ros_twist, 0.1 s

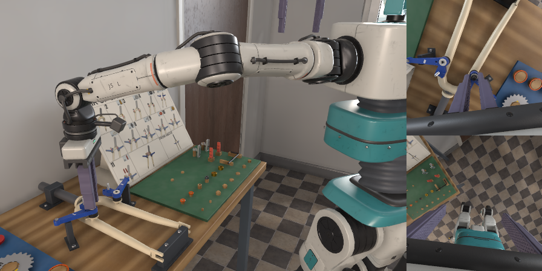R 365 73 470, 0 0 -100, 0 -100 0, 128. L 118 788 98, 0 0 -100, -97 26 0, 17. Base. Camera -550 754 513, 87 -32 -37, -34 -94 1

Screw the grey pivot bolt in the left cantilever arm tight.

right_twist: {linear: {x: 0.000, y: 0.000, z: 0.000}, angular: {x: 0.00, y: 0.00, z: 0.00}}
right_gripper: {position: 0.128}
left_twist: {linear: {x: 0.000, y: 0.000, z: 0.000}, angular: {x: 0.00, y: 0.00, z: 2.08}}
left_gripper: {position: 0.017}
cmd_vel: {linear: {x: 0.000, y: 0.000}, angular: {z: 0.00}}
